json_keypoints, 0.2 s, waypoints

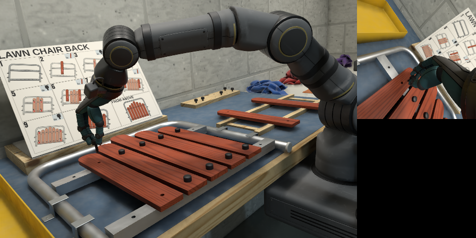R 407 473 94, 0 0 -100, 97 24 0, 8, tips 12 29 104, 20 50 105, 5 50 105. Base. Camera -164 724 289, 73 -63 -27, -67 -73 -10
{"arm": {"points": [407.0, 472.9, 213.6, 393.4, 469.2, 93.5, 421.0, 475.9, 93.6], "thumb": [12.2, 29.2, 104.5], "index": [20.0, 50.4, 105.3], "middle": [5.4, 50.1, 105.2]}, "base": [0.0, 0.0, 0.000]}

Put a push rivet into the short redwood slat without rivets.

{"arm": {"points": [406.9, 473.0, 202.9, 397.4, 470.3, 82.9, 416.9, 475.0, 82.9], "thumb": [12.2, 37.0, 102.3], "index": [19.5, 46.8, 104.3], "middle": [5.2, 46.1, 103.2]}, "base": [0.0, 0.2, 0.000]}
